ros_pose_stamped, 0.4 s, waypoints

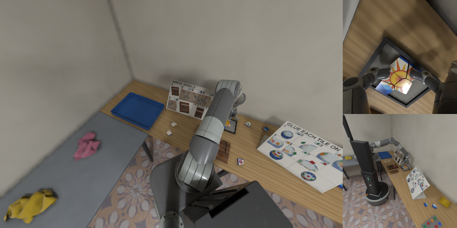R 359 -597 25, -1 2 -100, -25 -97 -1, 45, tips 0 -35 158, 30 125 157, 0 33 160, -30 123 159. Base. Head -25 53. Camera 8 125 923, 55 -26 -79, -42 -91 0
pose: {position: {x: 0.3591, y: -0.5965, z: 0.0252}, orientation: {x: -0.992, y: 0.127, z: 0.005, w: 0.008}}
gripper: {position: 0.0452}
thumb: {thumb_x: 0.0000, thumb_y: -0.0352, thumb_z: 0.1577}
index: {index_x: 0.0303, index_y: 0.1248, index_z: 0.1570}
middle: {middle_x: 0.0000, middle_y: 0.0333, middle_z: 0.1599}
ring: {ring_x: -0.0303, ring_y: 0.1231, ring_z: 0.1585}
base: {forward: 0.0000, left: 0.0000, turn_left: 0.000}
head: {pan: -0.436, tilt: 0.917}

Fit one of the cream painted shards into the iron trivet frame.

pose: {position: {x: 0.3685, y: -0.5656, z: 0.0756}, orientation: {x: -0.985, y: 0.159, z: -0.039, w: -0.045}}
gripper: {position: 0.0467}
thumb: {thumb_x: 0.0000, thumb_y: -0.0355, thumb_z: 0.1578}
index: {index_x: 0.0303, index_y: 0.1243, index_z: 0.1576}
middle: {middle_x: 0.0000, middle_y: 0.0343, middle_z: 0.1599}
ring: {ring_x: -0.0303, ring_y: 0.1251, ring_z: 0.1573}
head: {pan: -0.434, tilt: 0.917}
